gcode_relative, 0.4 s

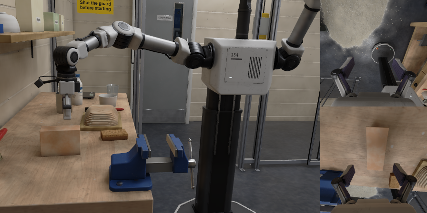R 402 -806 149, 1 -2 -100, -98 -17 0, 96. L 563 247 375, 0 0 -100, 0 -100 0, 96. Camera 1514 -650 464, -96 17 -24, 16 99 5

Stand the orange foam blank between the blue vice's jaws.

T1 G91 G1 X-4.5 Y-17.6 Z-17.8 A-0.3 B-0.2 C-3.8 S96.0
T2 G91 G1 X0.4 Y0.2 Z-0.2
